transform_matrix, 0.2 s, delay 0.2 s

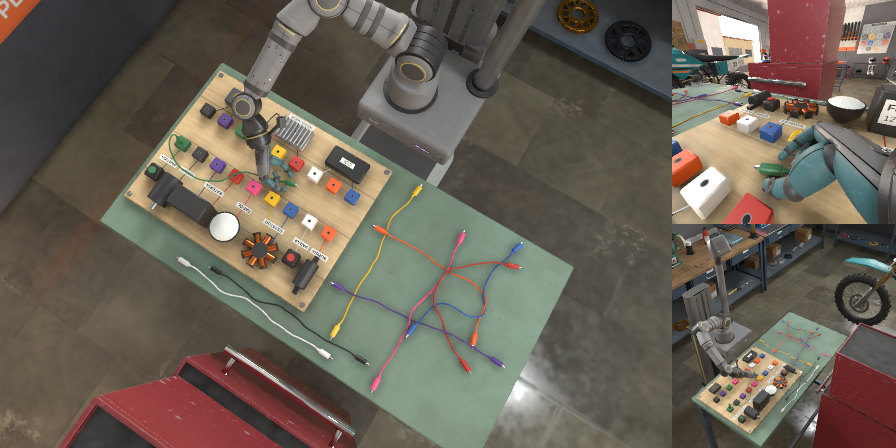R 461 -144 14, -11 70 -71, 99 15 0, 17, tips 13 18 105, 13 60 106, 5 36 62. Base. Camera 728 174 1159, -20 -12 -97, -53 85 0
matrix: -0.108 0.988 -0.108 0.461 0.699 0.153 0.698 -0.144 0.706 0.000 -0.708 0.014; gripper: 0.017; thumb: 0.013 0.018 0.105; index: 0.013 0.060 0.106; middle: 0.005 0.036 0.062
base: 0.000 0.000 0.000

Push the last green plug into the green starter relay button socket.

matrix: -0.156 0.976 -0.153 0.461 0.686 0.219 0.694 -0.143 0.711 0.003 -0.703 0.013; thumb: 0.013 0.019 0.105; index: 0.013 0.059 0.105
